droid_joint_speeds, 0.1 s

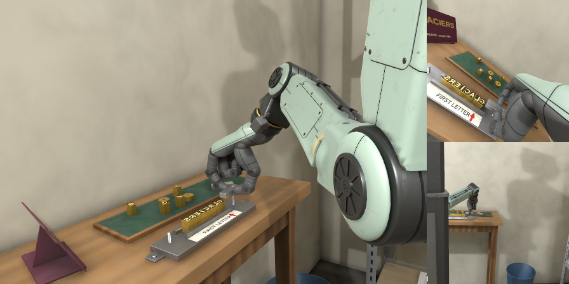R joints 65 4 105 29 -81 -46, 384 -382 38, 5 -1 -100, 96 -29 6, 4, tips 23 39 128, 24 70 131, 8 54 76, -13 52 68. Torso joints 694. Base. Camera 153 254 285, 38 -91 -19, -93 -37 -6

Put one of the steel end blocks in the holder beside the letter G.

[0.00, 0.00, 0.00, 0.00, 0.00, 0.00, 1.00, 0.000, 0.000, 0.000, 0.000, 0.000, 0.000, 0.000, 0.000, 0.000, 0.000, 0.000, 0.000, 0.000, 0.000, 0.000, 0.00]
